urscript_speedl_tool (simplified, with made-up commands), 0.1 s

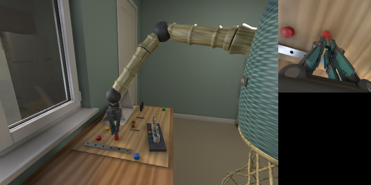R -146 479 762, 0 100 -1, 98 0 -19, 9. Base. Camera 563, 0 28 96, 100 -1 0

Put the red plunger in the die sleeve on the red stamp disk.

speedl(in_tool([0.000, 0.000, 0.000, 0.00, 0.00, 0.00]), a=5)
rq_move(254)
set_base([0.000, 0.000, 0.00])
